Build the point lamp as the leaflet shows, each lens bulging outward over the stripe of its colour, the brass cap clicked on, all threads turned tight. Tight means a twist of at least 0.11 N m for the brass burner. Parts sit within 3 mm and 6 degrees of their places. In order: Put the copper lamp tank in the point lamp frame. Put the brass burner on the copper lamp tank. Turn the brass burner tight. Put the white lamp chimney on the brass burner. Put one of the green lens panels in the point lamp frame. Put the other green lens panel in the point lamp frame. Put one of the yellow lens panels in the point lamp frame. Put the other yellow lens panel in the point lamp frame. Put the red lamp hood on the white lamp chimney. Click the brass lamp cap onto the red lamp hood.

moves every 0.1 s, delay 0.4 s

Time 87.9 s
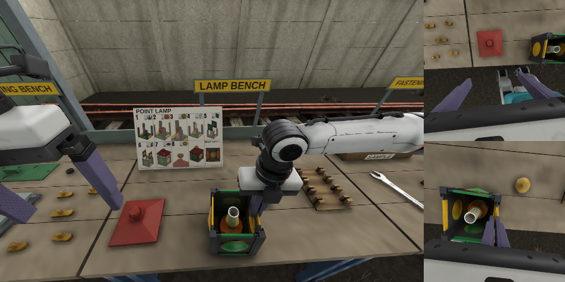C538 R527611300500600500600500499004e602537294 L437565279500600500599500515128e372516246 E491537

hold
hold
R500499500 L500501501500500500460
R500492500 L499507504500500500460
R500484501500500500540 L498516508500500500460
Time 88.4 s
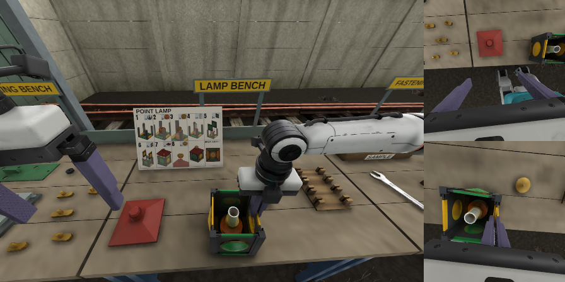C538 R527611300500600500600500499016e602537294 L437565279500600500599500515128e372516247 E491537

R503475503500500500540 L496531516
R509469507500501500529 L494544524
R520468519500502500500 L494551527500500500460
R531471529500503500500 L494553529501500500468e500520510
R538478536500504500500 L494555530e501518510
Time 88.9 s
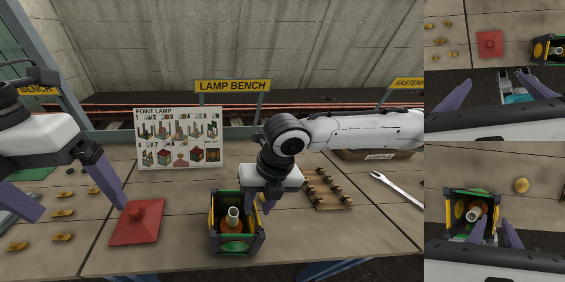C538 R527606300500600500600500499052e602535293 L436570282500600500599500515120e372518247 E491537

R541485539500505500500 L494554529501500500500
R543491540500505499500 L493552528
R543496540501505499500 L494548526
R541501538501504499500e507501492 L496536520
R537505535501504499500 L497522513
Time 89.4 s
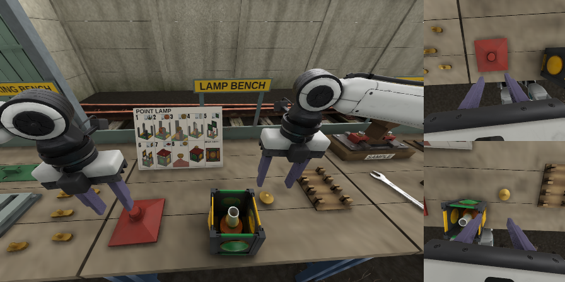C538 R542591314499600500600501494070e610532286 L433599297500600499599500515057e372529253 E491537

R527505526501503499500 L499510506
R517504516501502499500 L500503502
R508502507
R502501502
R500500501500500500500
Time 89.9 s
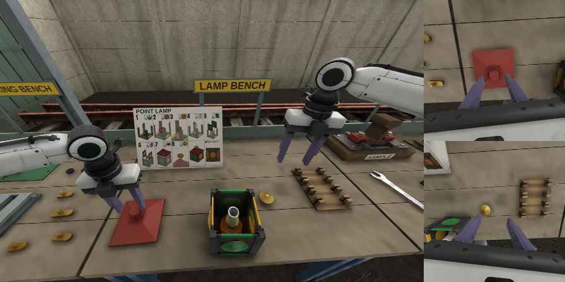C538 R564591334499600500599500485070e615534280 L430618307500600499599500515057e374539259 E491537

hold
R499500500
hold
hold
L500505500
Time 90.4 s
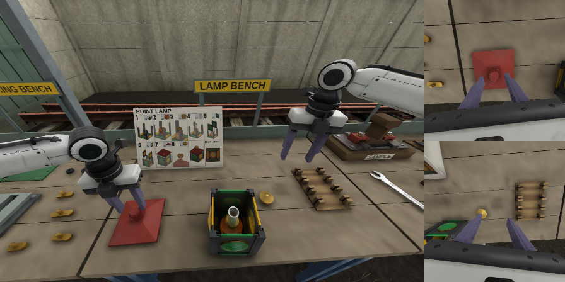C538 R567591337500600500599500484070e615534280 L431619308500600500599500515057e374539259 E491537

L500511500
L500519500
L500523499
L500520500
L500514500500500500469
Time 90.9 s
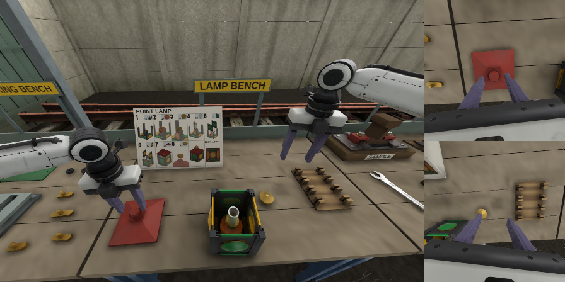C538 R567591337500600500599500484070e615534280 L431619308500600500599500515057e374540259 E491537

L500508500
hold
Le499497500
L500500500
hold
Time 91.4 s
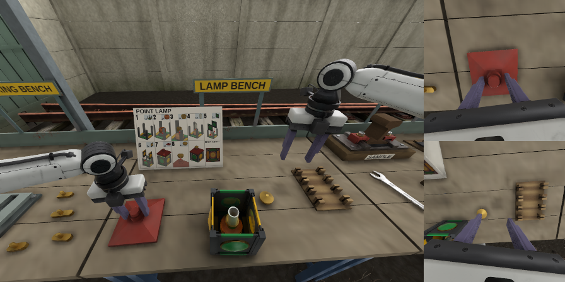C538 R567591337500600500599500484070e615534280 L431630308500600500599500515057e375544261 E491537

hold
hold
hold
L500491500
L501480500
L507462500
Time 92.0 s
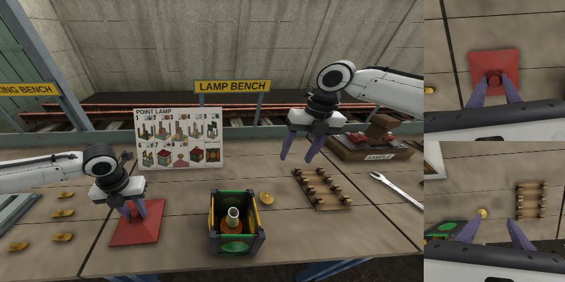C538 R567592337500600500599500484070e615534280 L430631308500600500599500515039e375545261 E491537

L514448499e504477503
L524444498500501500500e510474509
L534448497e517474515
L543455496500502500500e525475521
L550461495500502500500e530478524
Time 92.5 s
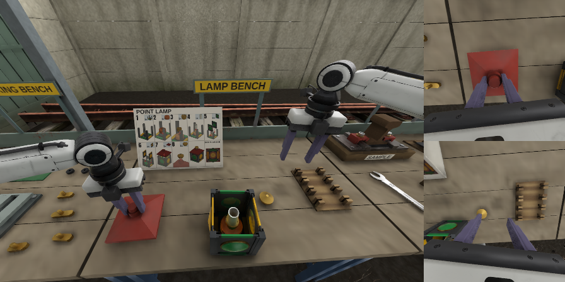C538 R567592337500600500599500484070e615534280 L433619307500600500599500516039e375541260 E491537

L556469495500502500500e538480527
L559476494e543482527
L561484494500502499500e547486525
L563489494500502499500e550490523
L564495494500502499500e554493520
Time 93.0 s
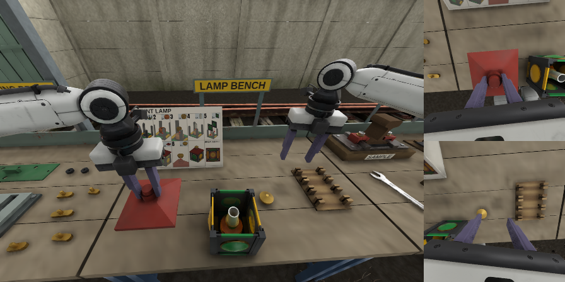C538 R567591337500600500599500484070e615534280 L455593305500600500599500513039e386527269 E491537

L563499494501502499500e555495516
L560504494501502499500e554499512
L555507495500502499500e551502508
L541507497500502499500
R500500500 L525505499
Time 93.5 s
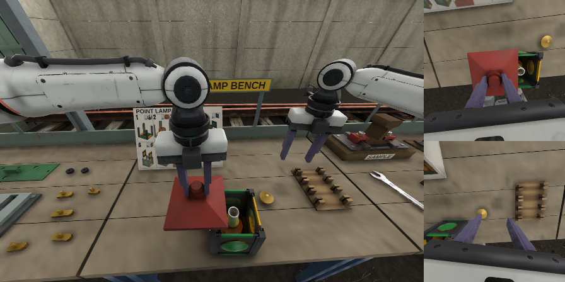C538 R567591337500600500599500484070e615534280 L489587302499600499600501509039e413519283 E491537

L511502500
hold
hold
hold
L499504500
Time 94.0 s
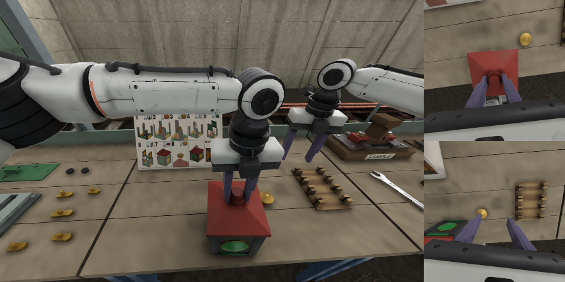C538 R567591337500600500599500484070e615534280 L511590300500600500600500506039e437520287 E491537

L498510500500500501500
L499511500
L500510500
L500509500
L500508500
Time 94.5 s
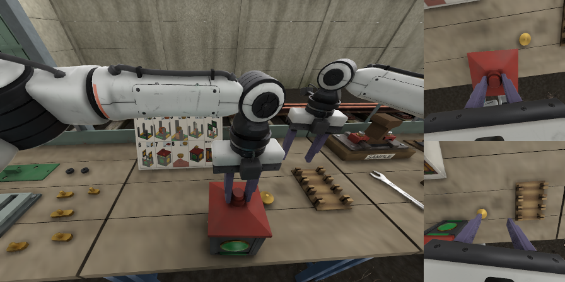C538 R567591337500600500599500484070e615534280 L512591300500600500600500506039e437521287 E491537

hold
hold
L500501500500500500515
hold
hold
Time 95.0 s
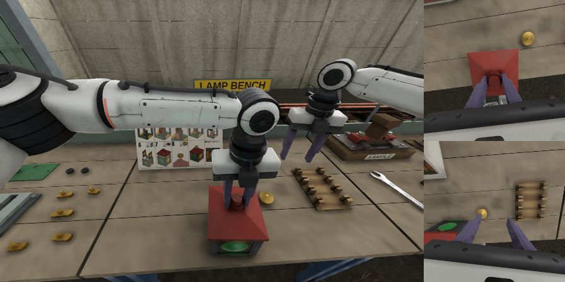C538 R567591337500600500599500484070e615534280 L511597300500600500600500507039e438524288 E491537

hold
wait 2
R500501500 L500498500
R497506498 L500492500
R493514496 L499483500
R488527494 L497473499
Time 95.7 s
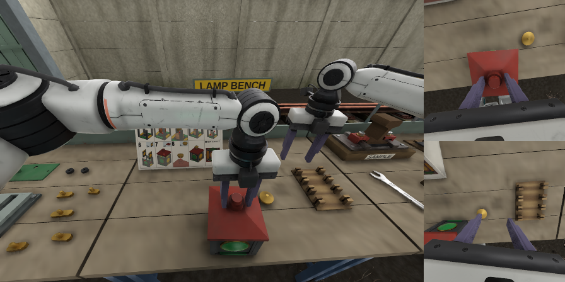C538 R567591337500600500599500484070e615534280 L511597300500600500600500507054e438524288 E491537

R483538491 L492468497
R479545488 L478473492e477484494
R477548487 L462481487e462486492
R477546488 L451491482e450492490
R480542490 L445500480
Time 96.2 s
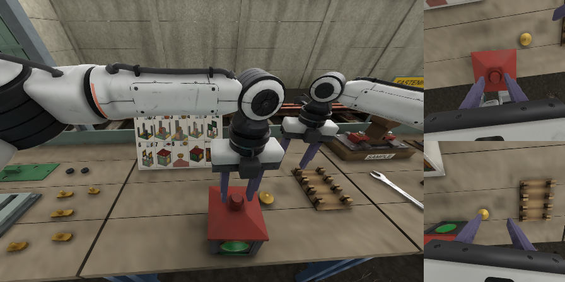C538 R563600335500600500599500484070e615536281 L510588300500600500600500507054e437521287 E491537

R486530492 L443507479
R491518495e496502505 L443510479
R496508498e498498503 L443512479
L444514479
L447515480
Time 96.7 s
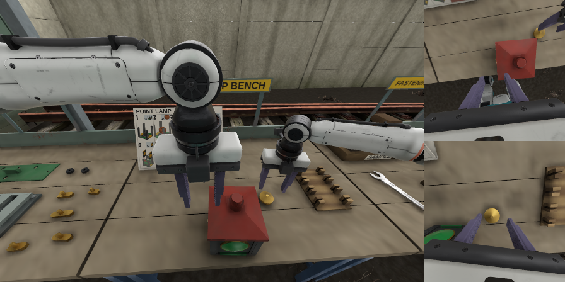C538 R552625329500600500599500484070e612544285 L487582291500600501600500506054e415516282 E491537

L452515482
L464512487
L478507492
L490503497
L497501499
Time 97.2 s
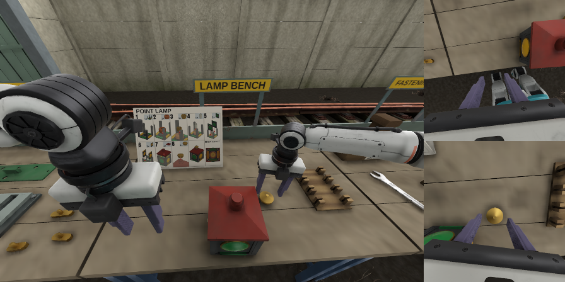C538 R550628328500600500599500484070e611544286 L457589280500600501600500507054e385523268 E491537

hold
hold
R500505500
R500511500
R500518500
R500523500
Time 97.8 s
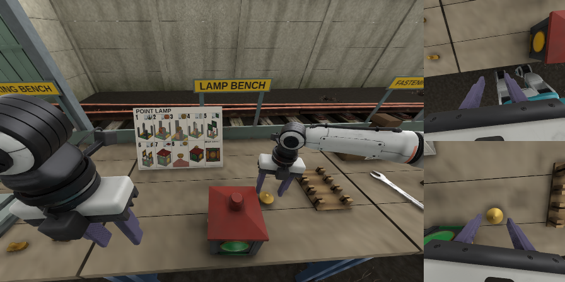C538 R550628328500600500599500484070e611544286 L448591277500600500600500506054e376527259 E491537

R501520500
R501513500500500500472
R500507500
hold
hold
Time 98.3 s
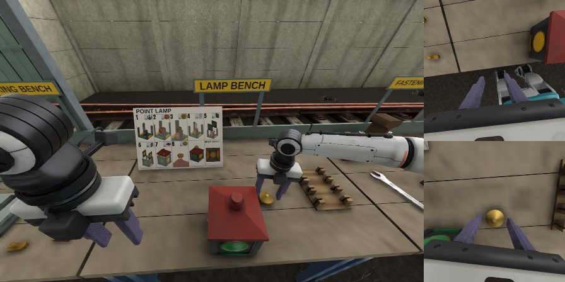C538 R550635328500600500599500484070e610547287 L449591277500600500600500507054e376527259 E491537

R500500500
hold
hold
hold
hold
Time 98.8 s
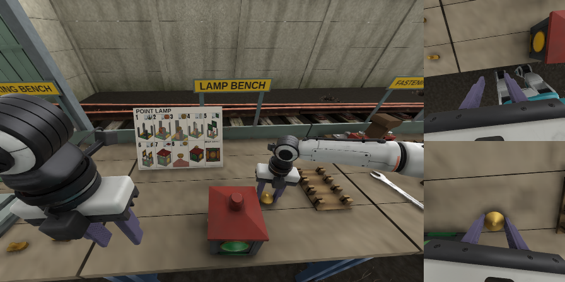C538 R550639328500600500599500484053e609549287 L449591277500600500600500507054e376527259 E491537

R500493500
R500483500
R500468500
R500455500
R500447500
R500444500e502479497
R499443499e499477499
R495444497e498480500
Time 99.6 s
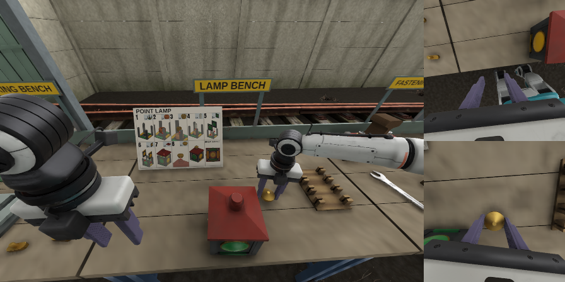C538 R550634328500600500599500484052e611546286 L449591277500600500600500507054e376527259 E491537

R486449490e493481504
R476456482
R466466475
R459475471
R455484468
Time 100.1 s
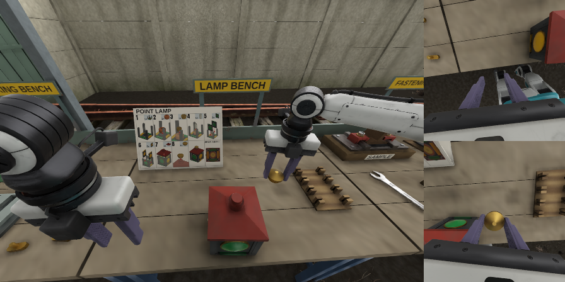C538 R549601327500600500599500484052e612536285 L449591277500600500600500507054e376527259 E491537

R454491467e471484517
R456497468e470485516
R461501471e470490515
R471502479e477495511
R482502488e485496506
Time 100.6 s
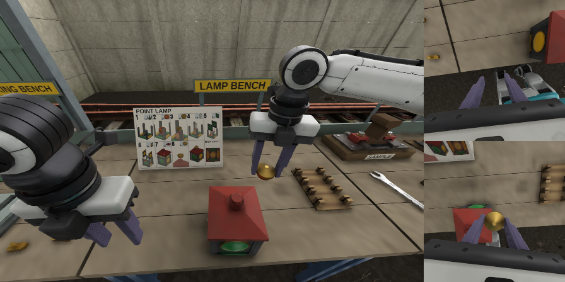C538 R530583313501600500599500484052e601526292 L449591277499600500600501507054e376527259 E491537

R492501495
hold
R500500500
hold
R500501500
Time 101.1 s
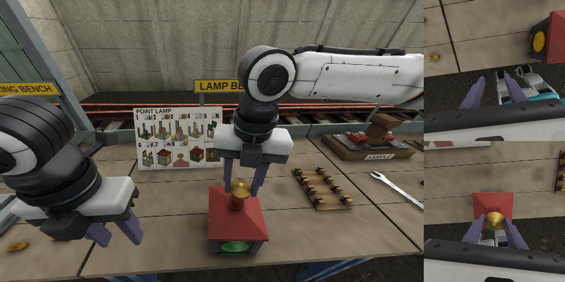C538 R512583300500600500599500484052e587521299 L449592277500600500600500507054e376527259 E491537

R500505500
R500510501
R500513501
R500513500
R500511500
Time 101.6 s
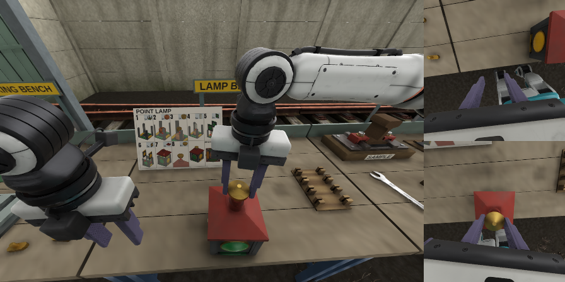C538 R512584300500600500599500484052e587521299 L449592277500600500600500507054e376527259 E491537

R500509500
R500505500
hold
hold
R500505500
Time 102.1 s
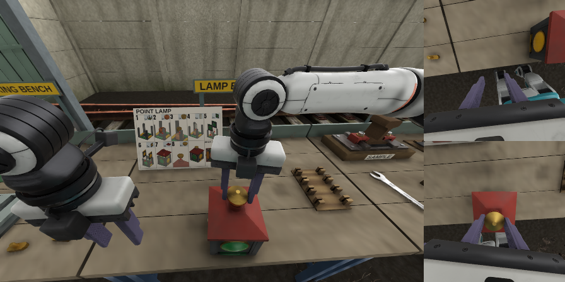C538 R512590300500600500599500484052e587524300 L449592277500600500600500507054e376527259 E491537

R500508500
R500511500
R500514500
R500514500
R500512500
R500507500
R500502500
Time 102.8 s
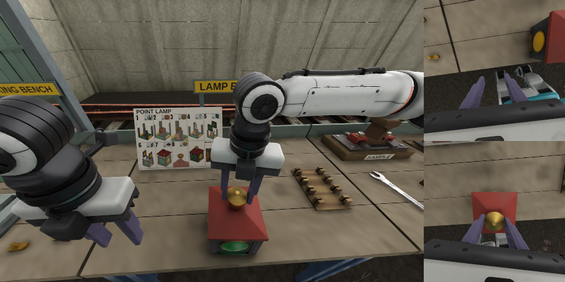C537 R512591300500600501599500484053e587525300 L449592277500600500600500507054e376527259 E491537

R500497500
R500493500
hold
L500500500
R500498500
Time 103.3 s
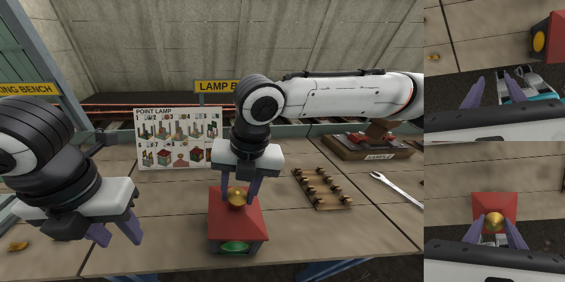C538 R512592300500600501599500484052e587525300 L449592277500600500600500507054e376527259 E491537

hold
R500499500
R500502500
R500504500500500500516
R500503500
hold
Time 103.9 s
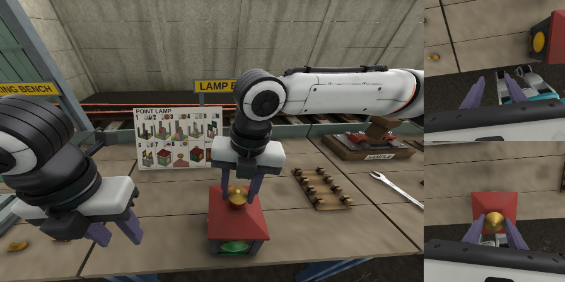C538 R512590300500600500599500484052e587524300 L449592277500600500600500507054e376527259 E491537

hold
hold
hold
R500499500
R500493500
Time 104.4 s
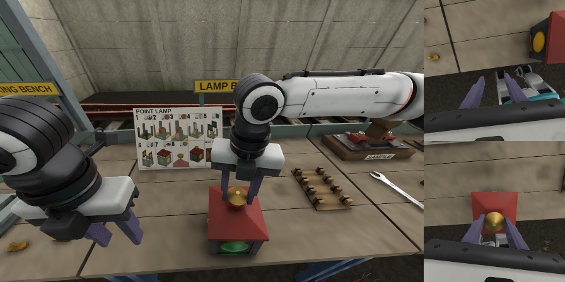C538 R512592300500600500599500484052e587525300 L449592277500600500600500507054e376527259 E491537

R500485499500500500532
R502476499
R507470498
R520473495e518488486
R535481491
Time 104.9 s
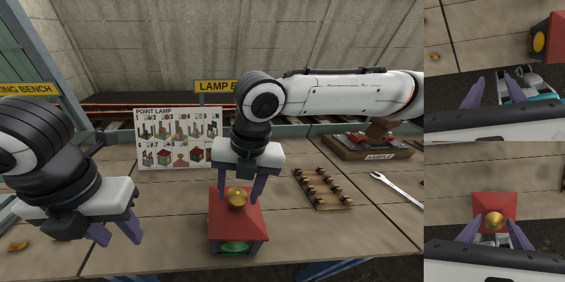C538 R512591300500600500599500484068e587525300 L449592277500600500600500507054e376527259 E491537

R548490488
R554497487
R553502487
R547504487
R535504490
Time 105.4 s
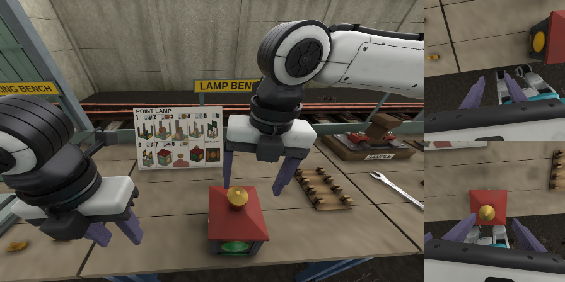C538 R520576298500600500599500484100e595519294 L449591277500600500600500507054e376527259 E491537

R522503494
R510502498
hold
hold
hold
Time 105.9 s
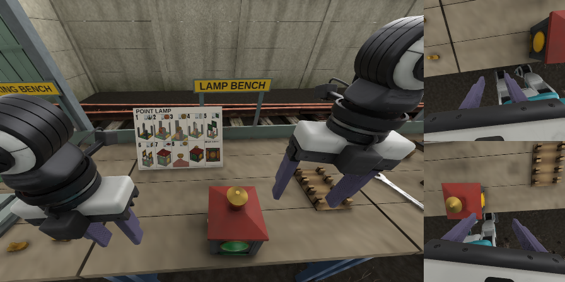C538 R544577291499600500599501484100e617528276 L448591277500600500600500507054e376527259 E491537

hold
hold
hold
hold
hold
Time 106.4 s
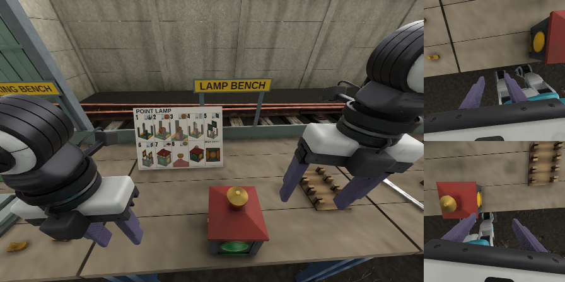C538 R548577290500600500599500484100e619529274 L449591277500600500600500507054e376527259 E491537

hold
hold
hold
hold
hold
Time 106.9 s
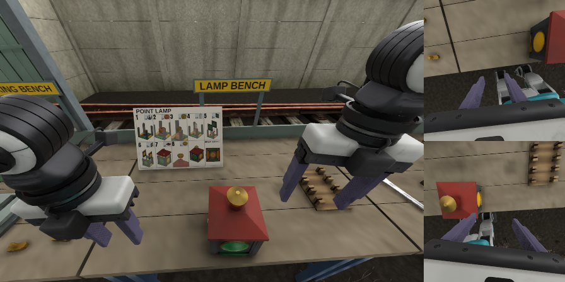C538 R548577291500600500599500484100e619529274 L449591277500600500600500507054e376527259 E491537

hold
hold
hold
hold
hold
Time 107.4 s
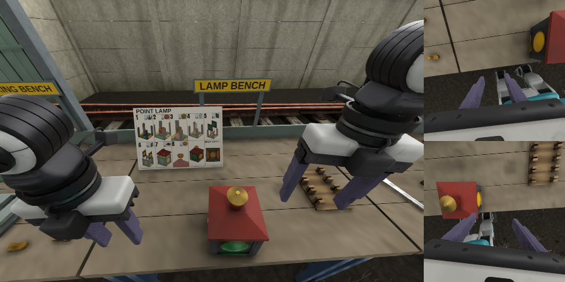C538 R548577291500600500599500484100e619529274 L449591277500600500600500507054e376527259 E491537

done
